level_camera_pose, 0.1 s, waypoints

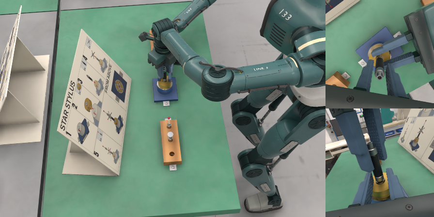R -24 1241 1058, -11 15 -98, -99 0 11, 26. L -23 1202 1054, 0 100 0, 73 0 69, 24. Base. Camera 1310, -2 80 59, 100 2 0
R494810515489515402401500511026 L494801513500600500573500569024 B500500500

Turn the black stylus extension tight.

R494812515489516402401501511026 L494801513500600500572500569024 B501500500
